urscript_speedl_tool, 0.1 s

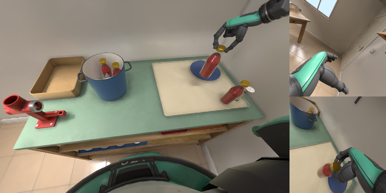R 335 256 438, 0 100 0, -65 0 76, 29, tips 15 24 124, 24 68 126, 6 67 125, -10 43 56, -22 42 51. L -647 286 58, -60 33 73, 77 1 63, 96, tips 15 12 123, 21 -106 124, 4 -106 125, -13 -107 122, -28 -104 102. Base. Camera 542, 1 82 57, 100 -1 0

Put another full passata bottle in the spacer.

speedl(in_tool([0.184, 0.150, -0.061, 0.02, 0.00, 0.08]), a=5) # right
rq_move(217) # right
set_thumb([0.000, 0.000, 0.000]) # right
set_index([0.000, 0.000, 0.000]) # right
set_middle([0.000, 0.000, 0.000]) # right
set_ring([0.000, 0.000, 0.000]) # right
set_little([0.000, 0.000, 0.000]) # right
speedl(in_tool([0.000, 0.000, 0.000, 0.00, 0.00, 0.00]), a=5) # left
rq_move(0) # left
set_thumb([0.000, 0.000, 0.000]) # left
set_index([0.000, 0.000, 0.000]) # left
set_middle([0.000, 0.000, 0.000]) # left
set_ring([0.000, 0.000, 0.000]) # left
set_little([0.000, 0.000, 0.000]) # left
set_base([0.000, 0.000, 0.00])
